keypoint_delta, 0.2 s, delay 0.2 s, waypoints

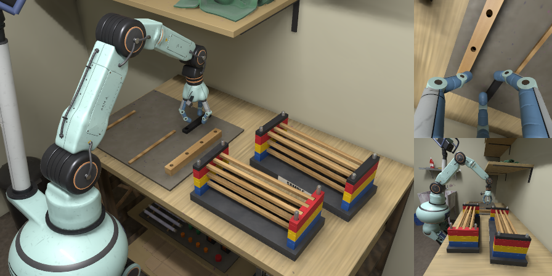R -72 924 1312, 1 100 -2, -74 2 68, 46, tips 0 -31 146, 27 15 147, -27 15 147. Base. Camera 1033, -2 61 79, 100 4 0

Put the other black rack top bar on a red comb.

R484528585510499503506502498t500500500i500500500m500500500 B500500500
